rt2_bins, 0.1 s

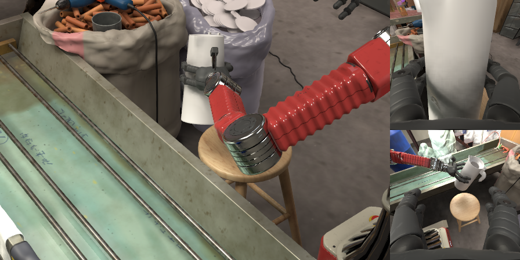R 460 26 927, 23 83 -51, 94 -33 -12, 126, tips 18 -74 147, 18 74 147, -18 74 147, -18 -74 147. L 632 304 719, 84 -42 -34, -48 -88 -8, 103, tips 18 61 147, 18 -58 147, -18 -61 147, -18 63 147. Camera -596 1290 1716, 63 -49 -61, -60 -80 2

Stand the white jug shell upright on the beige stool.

0 128 128 128 128 128 128 0 128 128 128 128 128 128 128 128 128 128 128 128 123 121 125 121 121 128 77 128 128 128 128 128 128 128 128 128 128 128 128
